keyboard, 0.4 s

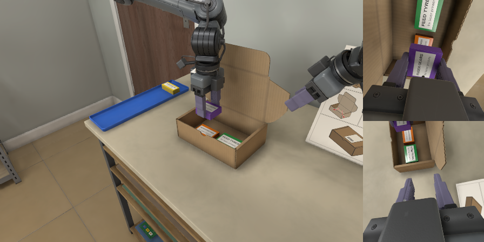R 249 342 551, -41 76 50, 71 -7 70, 40. L 46 440 695, 0 100 0, -72 0 -70, 54. Base. Camera 560, -5 57 82, 100 8 0

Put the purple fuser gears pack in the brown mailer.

L> d50 f44 s50 x4
